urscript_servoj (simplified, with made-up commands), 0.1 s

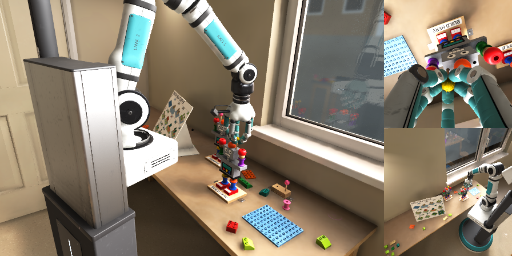R joints 28 6 129 7 42 -35, 421 -166 246, 7 6 -100, 100 4 7, 14, tips 0 -15 146, 14 -4 146, 9 13 146, -8 12 146, -14 -5 146. Torso joints 686. Base. Camera -359 -613 619, 71 61 -35, 66 -75 1
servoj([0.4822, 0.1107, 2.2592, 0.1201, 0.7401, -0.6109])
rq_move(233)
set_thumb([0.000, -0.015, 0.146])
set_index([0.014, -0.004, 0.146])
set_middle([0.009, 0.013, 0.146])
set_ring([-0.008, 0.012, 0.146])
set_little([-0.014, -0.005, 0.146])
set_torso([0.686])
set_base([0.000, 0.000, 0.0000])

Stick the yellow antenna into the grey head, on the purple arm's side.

servoj([0.4924, 0.1156, 2.2550, 0.1390, 0.7472, -0.6339])
rq_move(255)
set_thumb([0.000, -0.012, 0.144])
set_index([0.009, -0.002, 0.143])
set_middle([0.008, 0.010, 0.144])
set_ring([-0.005, 0.006, 0.142])
set_little([-0.011, -0.004, 0.144])
set_base([0.000, 0.000, -0.0003])
